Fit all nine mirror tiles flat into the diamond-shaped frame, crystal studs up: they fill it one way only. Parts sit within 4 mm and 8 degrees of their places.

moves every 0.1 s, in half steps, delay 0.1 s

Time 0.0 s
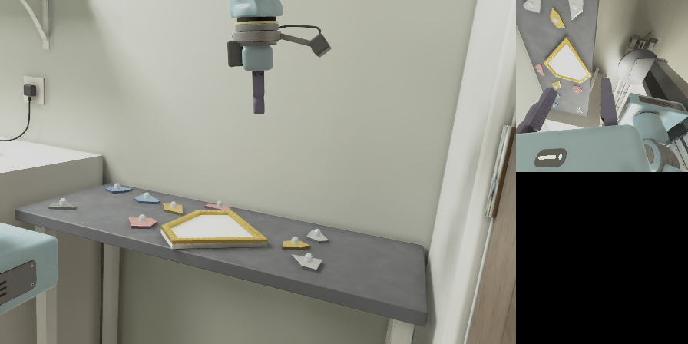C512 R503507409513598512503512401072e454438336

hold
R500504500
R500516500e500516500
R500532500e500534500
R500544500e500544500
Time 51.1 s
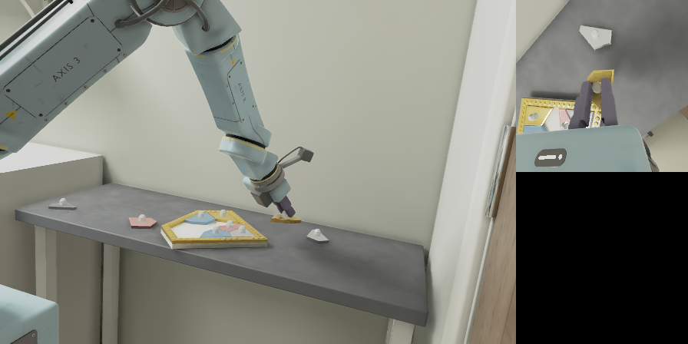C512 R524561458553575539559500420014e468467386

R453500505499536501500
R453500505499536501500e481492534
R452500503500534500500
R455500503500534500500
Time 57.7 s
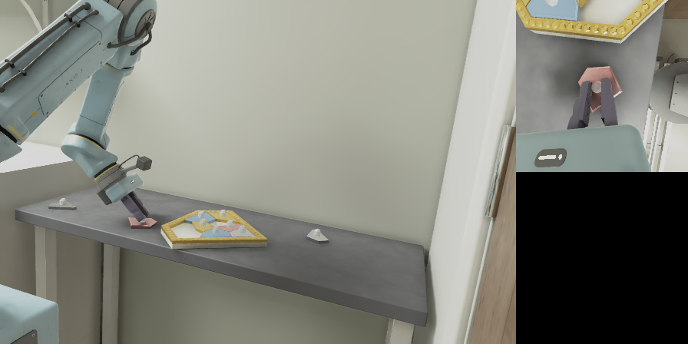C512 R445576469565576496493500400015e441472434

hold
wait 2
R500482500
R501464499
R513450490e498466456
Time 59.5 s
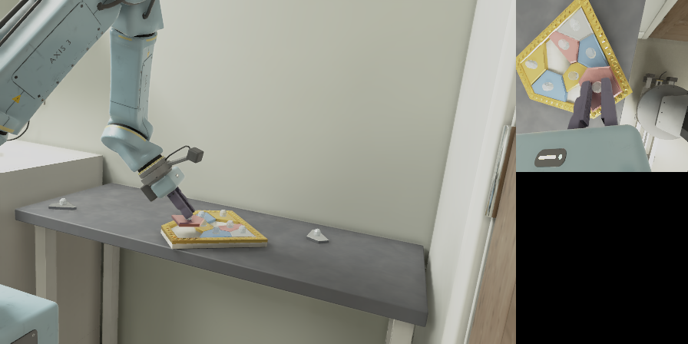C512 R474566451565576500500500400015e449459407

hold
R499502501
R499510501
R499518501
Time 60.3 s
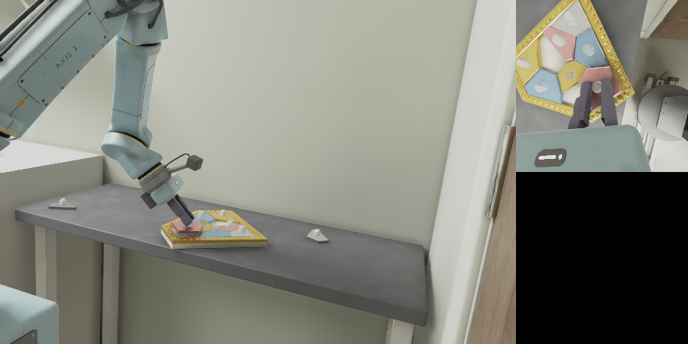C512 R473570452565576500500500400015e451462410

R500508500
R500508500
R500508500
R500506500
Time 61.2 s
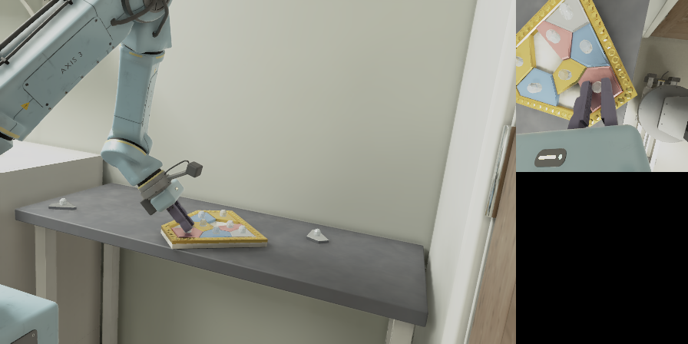C512 R473573452565576500500500400015e453464412

hold
hold
R500492497
R500478494
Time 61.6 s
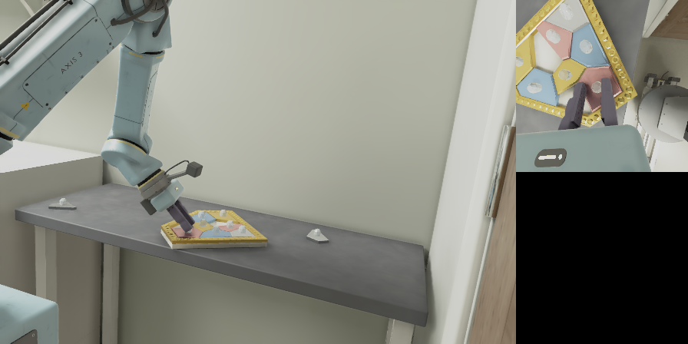C512 R473573452565576500500500400024e453464412

R507466499501496499504
R520460508501490499500
R538462515499484499500e492480462
R554468519499478499500e505488460
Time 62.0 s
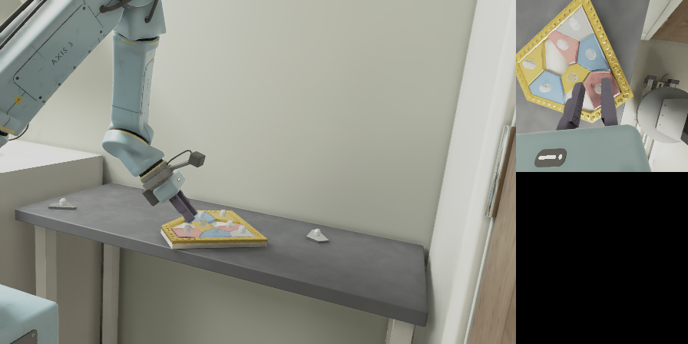C512 R475566452566575503504501400028e449459407

R568478522501472499500
R578490523501466499500
R582498525500464497500
R584502526500464497500
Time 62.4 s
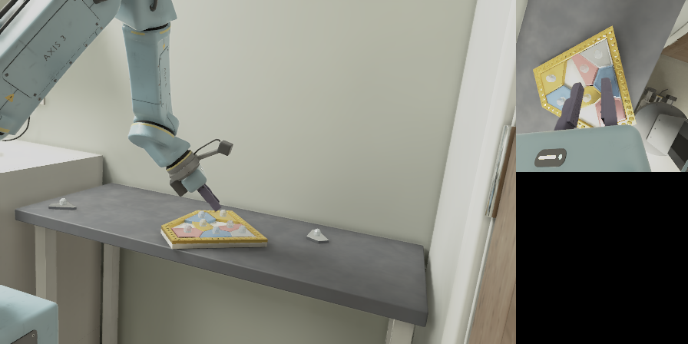C512 R489561456565575516524500403028e452458399

R581500526501464499500
R582500525503464497500
R582500525503464497500
R584502526501464499500
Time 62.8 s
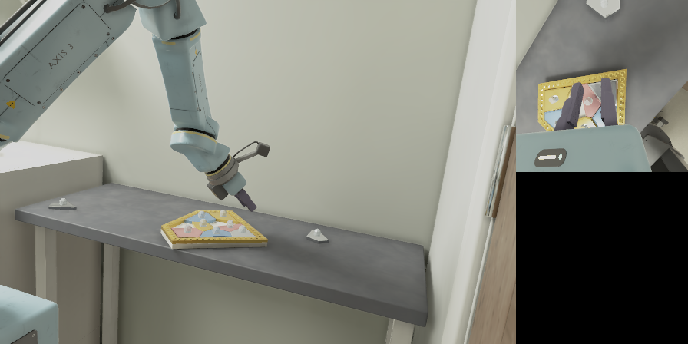C512 R507561462560573533549500413028e460463394

R581502526501464499500
R582504527503462500500
R582508525503464500500
R581514526503464497500
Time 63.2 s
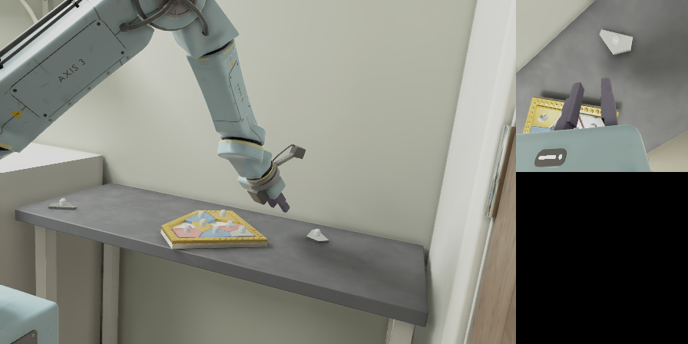C512 R525562468549572549571500429028e469470391

R574518527503466497500
R565522522501472499500
R550522518501478499500
R534524511503484500500
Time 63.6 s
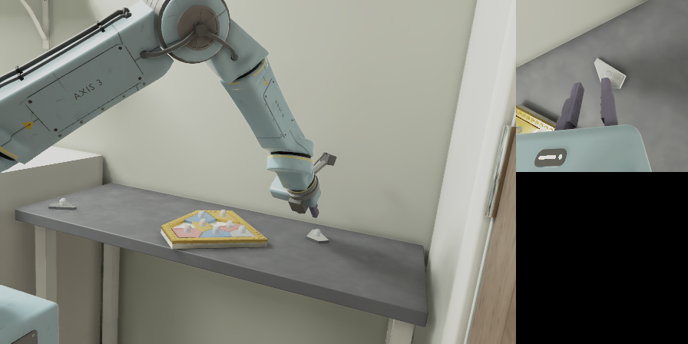C512 R541565473537571560586499448028e476479397

R520518505501490501500
R509508503500496500500
hold
hold
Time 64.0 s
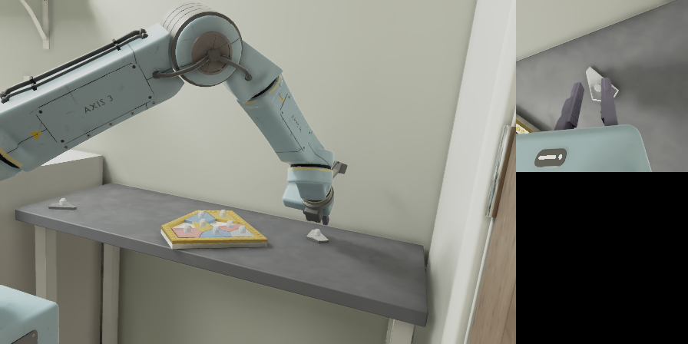C512 R546569475531571563590500456028e480486398

hold
R500512500
R501522499
R501524499
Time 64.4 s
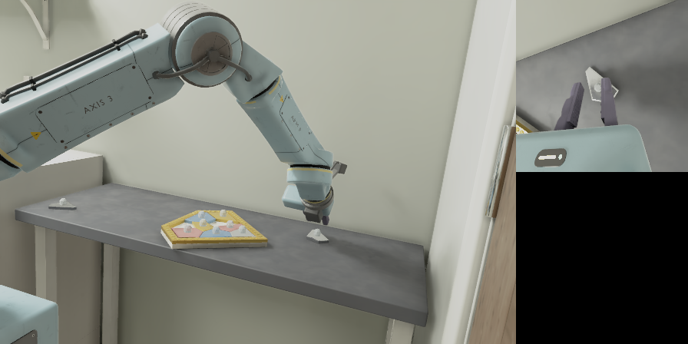C512 R546570474532571563590500456028e481486398

R499520501
R497518503
R496512501
hold
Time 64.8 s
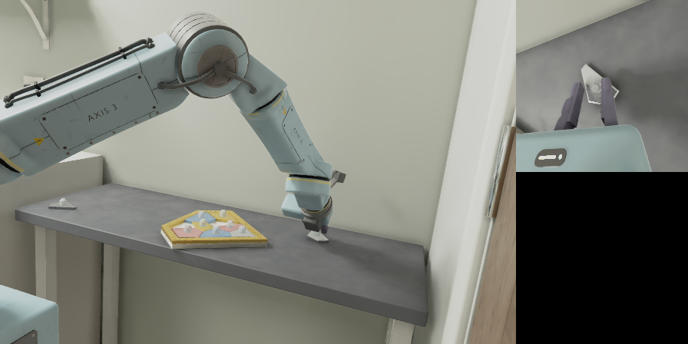C512 R546574474532571563590500456028e483489397

hold
hold
R500500500500500500472
hold
hold
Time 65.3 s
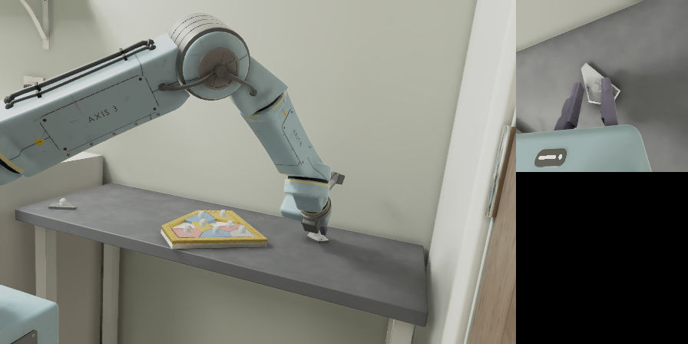C512 R546575474532571563590500455028e483490397

hold
hold
hold
hold
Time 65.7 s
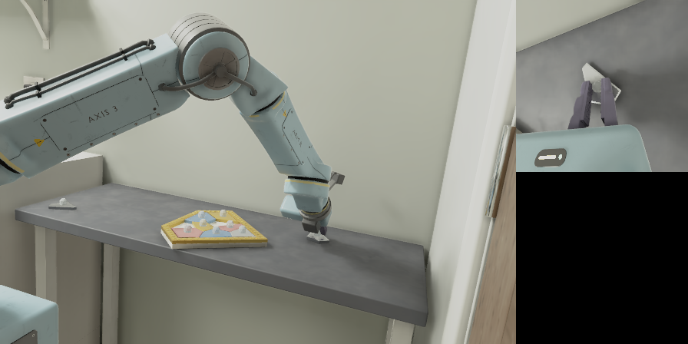C512 R546575475532571563590500456014e483490397

hold
R500482500
R500464500
R492450500500506500500
R482450499500514500500
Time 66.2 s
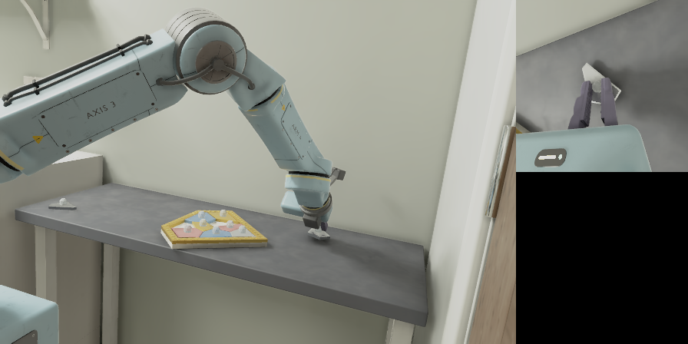C512 R546571474532570563590500455014e481487397

R470454499500522500500
R460464498500528500500
R452482498500532500500
R446494495500536500500
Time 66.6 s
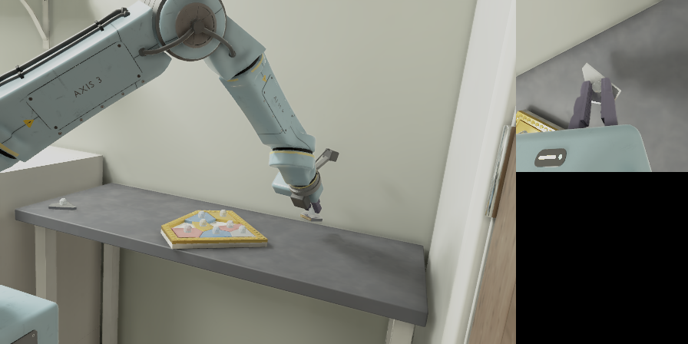C512 R540562474541570558582500442014e473476399

R443500495500538500500
R445500496500536500500
R445500496500538500500
R445500496500538500500
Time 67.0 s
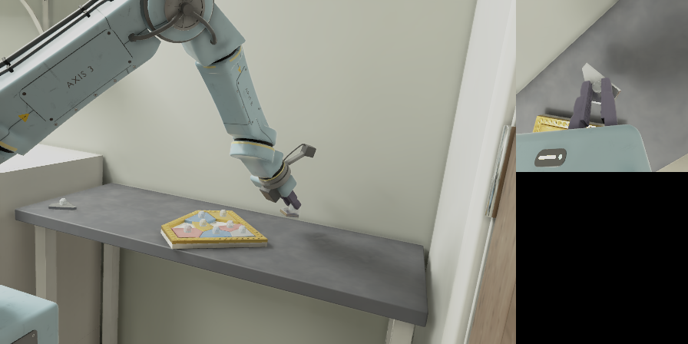C512 R528561473555570545563501423014e468471398

R445500496500538500500
R445502496497538500500
R443500498497538500500
R443500498500538500500
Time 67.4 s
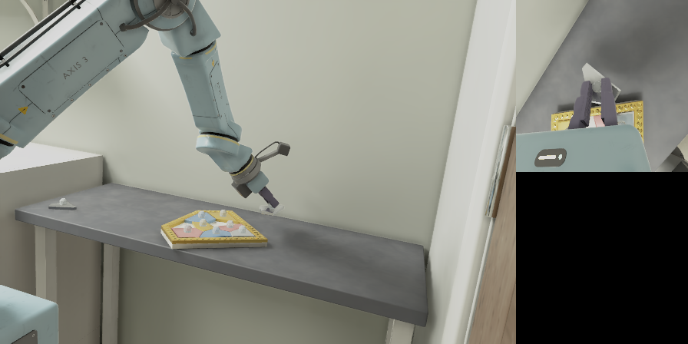C512 R516561472565570528539501408014e461467405

R445500496500538500500
R443500498500536500500
R442500499500536500500
R443500498500536500500
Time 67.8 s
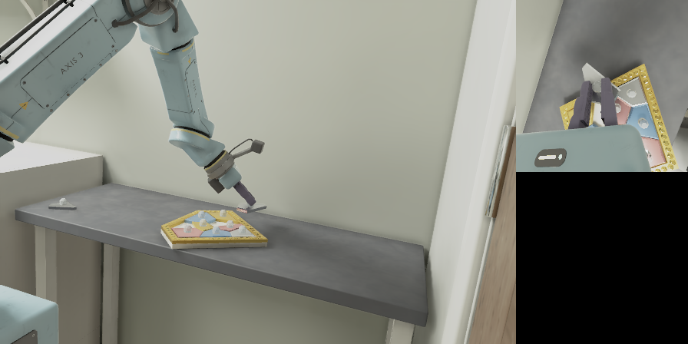C512 R503561472570571509511501401014e453466414

R452506498499534501500
R459512499499528501500
R470520499500520500500e500516525
R479520499500514500500
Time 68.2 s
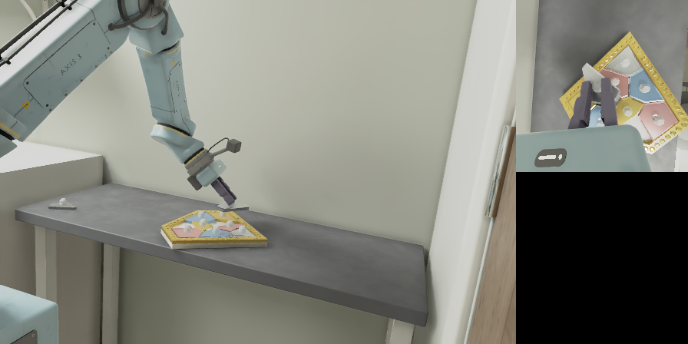C512 R493563471570571491487501401014e449467421

R490516502
hold
hold
hold
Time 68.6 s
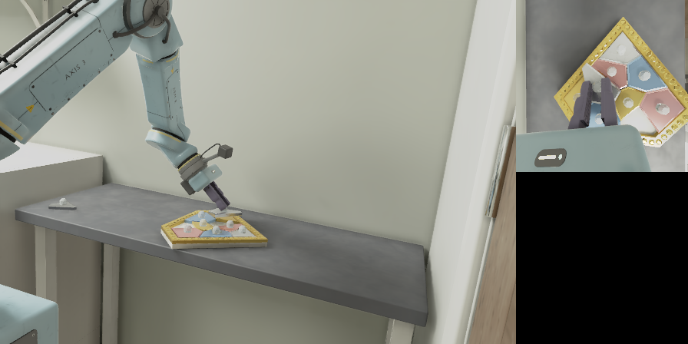C512 R490566471569571487481501402014e449469424

R500508500
R499518501500500497500
R499522501
R500518500500500500500
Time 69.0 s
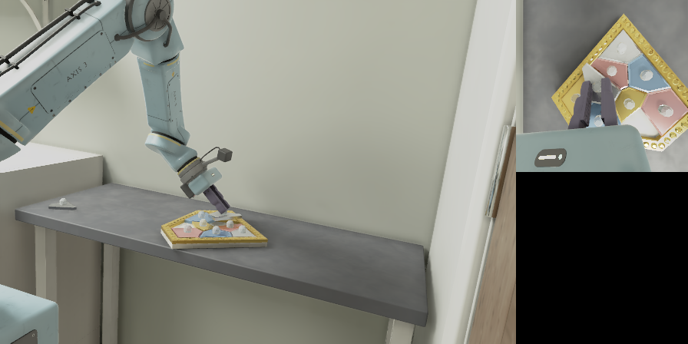C512 R490568472570570487481501402014e450470425

R501512499
R500510500
R499508501
R500508500
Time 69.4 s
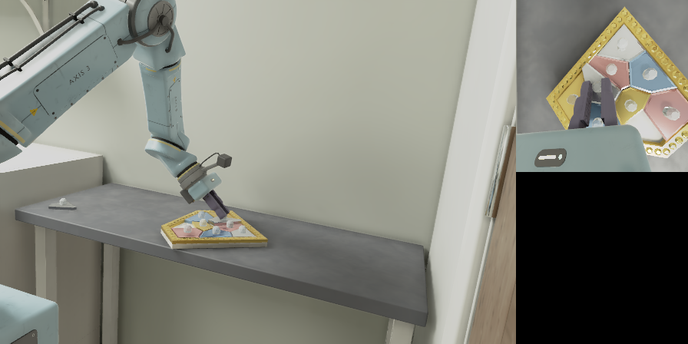C512 R490571472569571487480501402014e451472426

R501506499
R500506497
hold
hold
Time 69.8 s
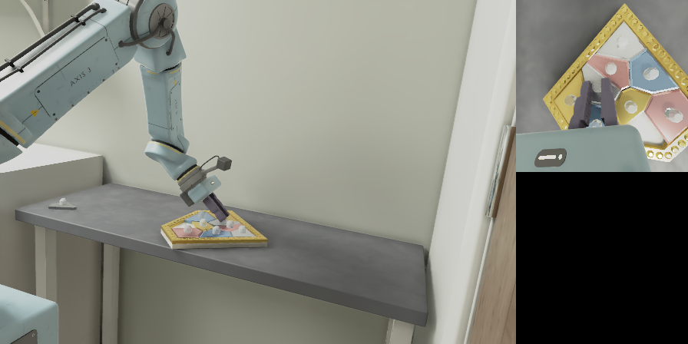C512 R490572471569571487481501402014e451473427

hold
R500500500500500500510
hold
hold
hold
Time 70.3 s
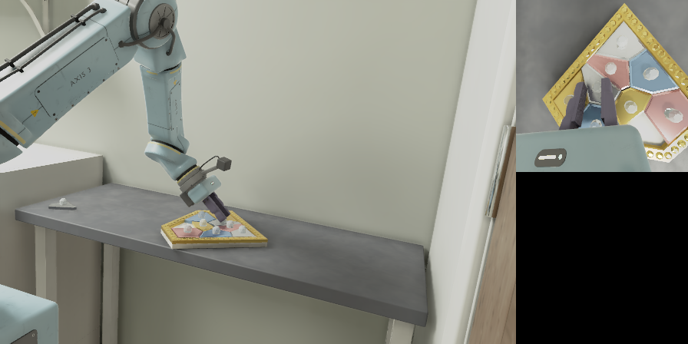C512 R490572471569571487481501402024e451473427

R500492500
R499478496
R493466499500496500504
R484460504500490500500
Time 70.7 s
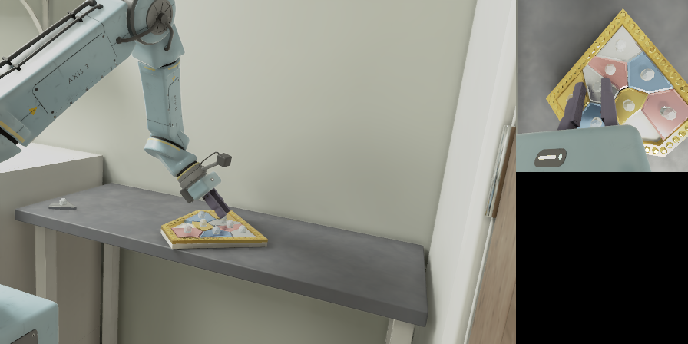C512 R489569471570571487481501402024e450471426

R472462509501484501500
R459470510500478503500e480472475
R448482510500472503500e480474478
R441492512500466503500e479476482
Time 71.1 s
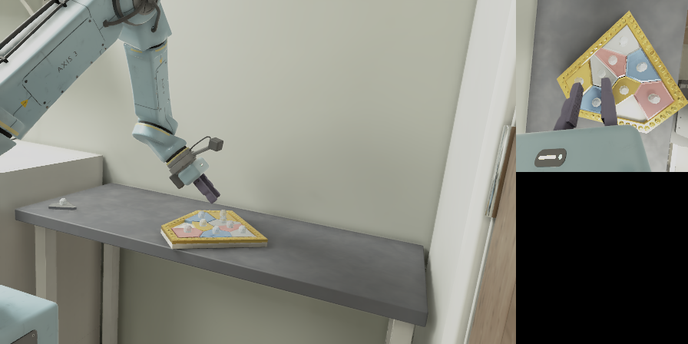C512 R482562473570572497495501400028e446465421

R437498513500464503500e479480488
R435502512499462504500e480482489
R435500512499462504500e480484489
R435500512500464503500e482486490
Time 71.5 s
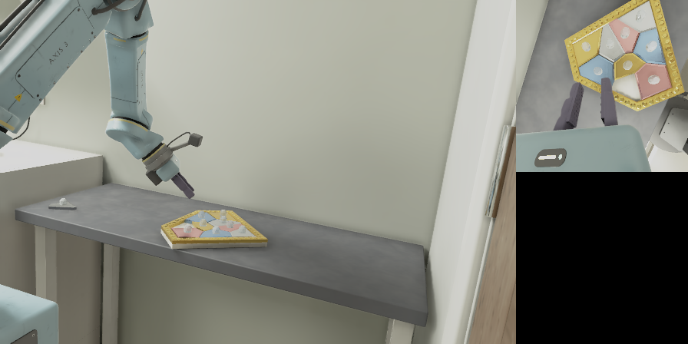C512 R468561475566573516523500403028e441460418

R437500513500464503500e483488492
R435500515499464504500e483488492
R435500515499464504500e484490493
R434500513499464501500e486492495
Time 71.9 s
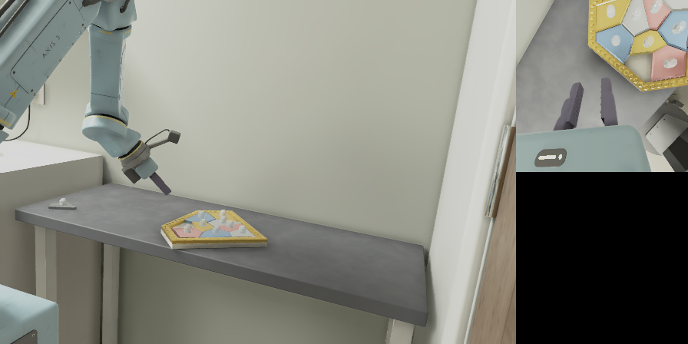C512 R454561478558575532548501412028e437457416

R435500512499464501500
R437502513497464503500
R434500513497464503500
R434500513497464503500
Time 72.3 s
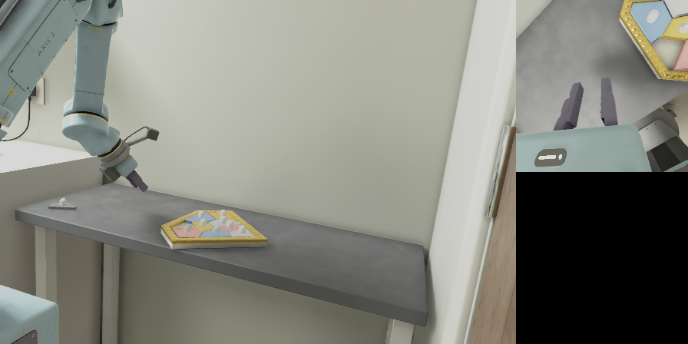C512 R440561481546576546570500429028e434456415

R434500513497462503500
R434500513497462503500
R432500515497464503500
R434500513499464501500
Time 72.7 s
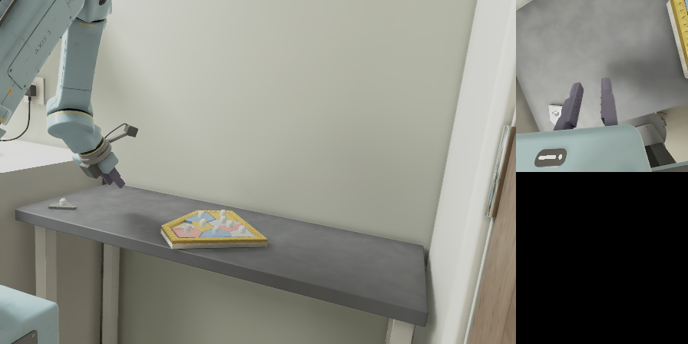C512 R425561484531578555587500451028e431455415

R432502515499462501500e502504510
R432506512497464503500e503508514
R432510515496464501500e503512520
R431514514497464500500e503516525
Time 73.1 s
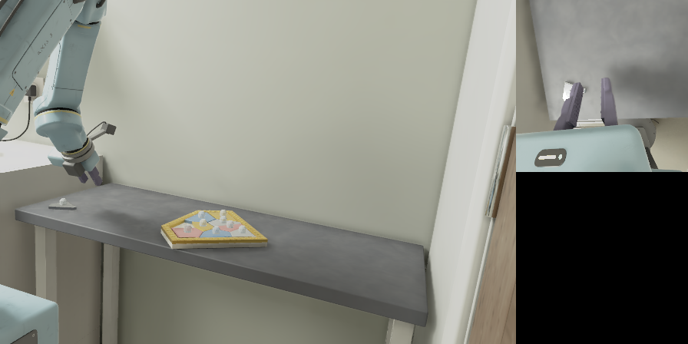C512 R410562487514579560597500477028e431455417

R438518512497466500500e503518531
R445522511497470500500e505520532
R456524508499476501500e506522531
R469524506499484501500e509522528
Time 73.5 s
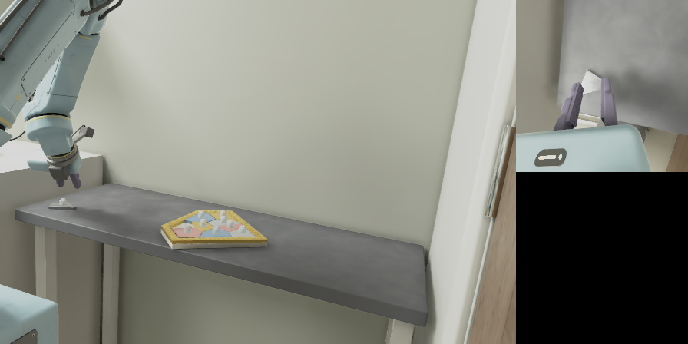C512 R397566489500580560600499501028e431459424

R482518504499490501500e507518521
R493508501
R499502499
R500500500
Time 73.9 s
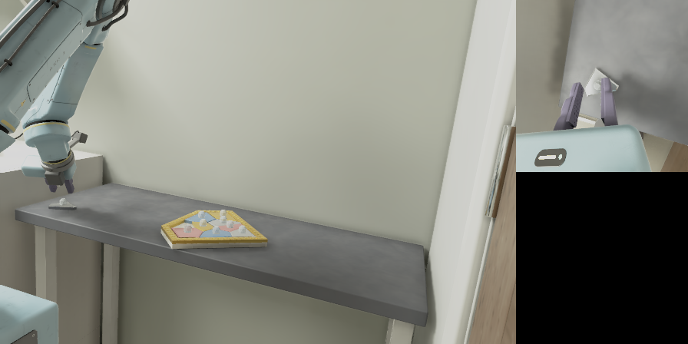C512 R394569490496581559600500507028e432463428

hold
R500506500
R500516500
R500524500
R500524500
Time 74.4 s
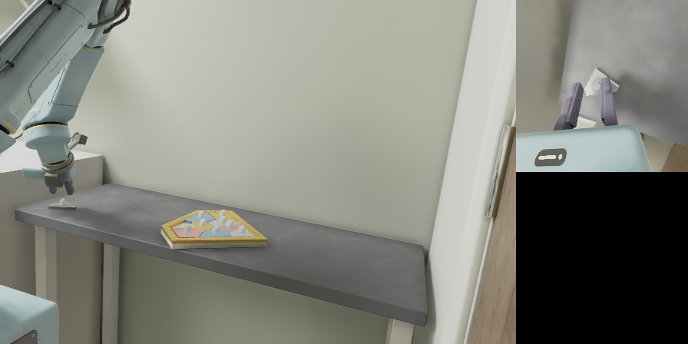C512 R394571490496581559600500507028e433464430

R499518499
R497512497
R497508500
hold
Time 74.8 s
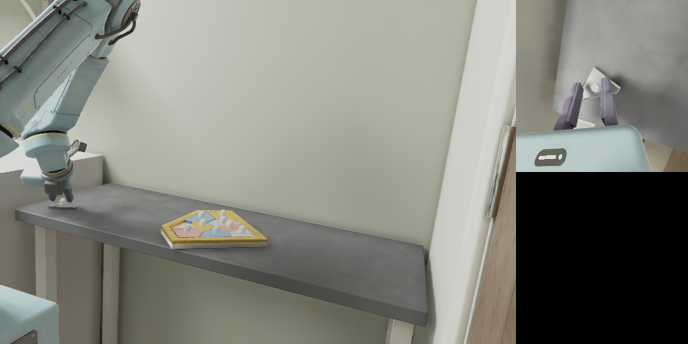C512 R393575490496581559600500507028e435468433

hold
R500500500500500500472
R500500500
hold
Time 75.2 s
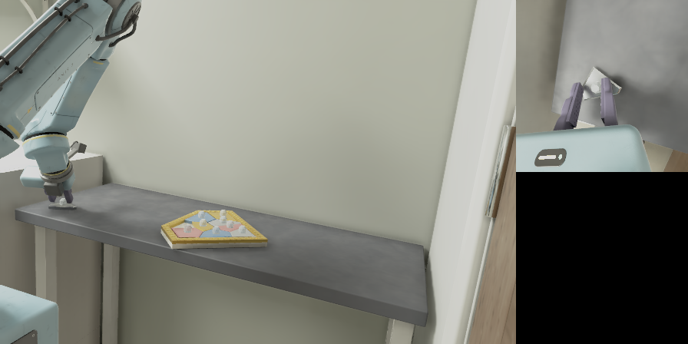C512 R393576490496581559600500507027e435468434

hold
hold
hold
hold
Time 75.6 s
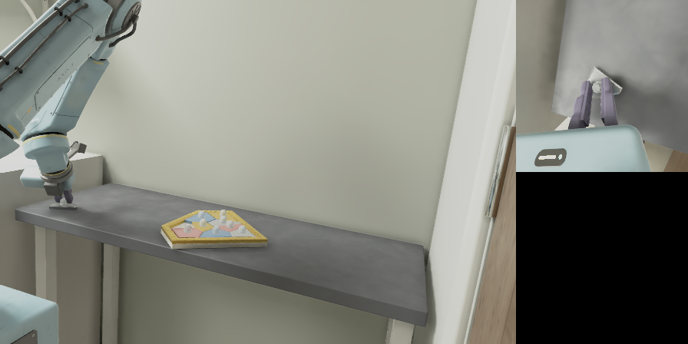C512 R393576490496581559600500507014e435468434

hold
R500482500
R501464499
R507450496500506500500
R517448494500512500500
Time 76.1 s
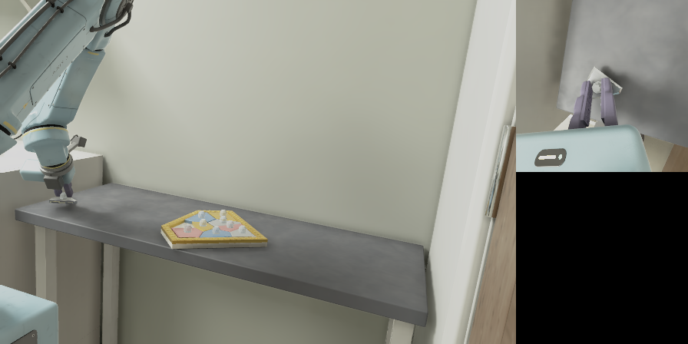C512 R393571490496581559600500506014e433465430

R528454491500520500500
R537464488500528500500
R542480485500534500500
R546494484499536499500
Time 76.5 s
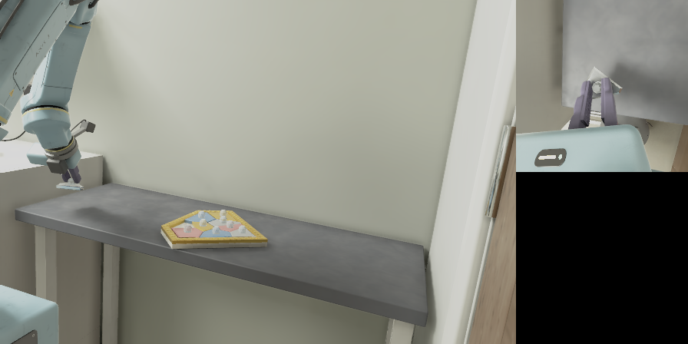C512 R400562488506581559599501489014e427456420

R548500482499536499500
R546500481501536499500
R548500482501536499500
R546502484500536500500
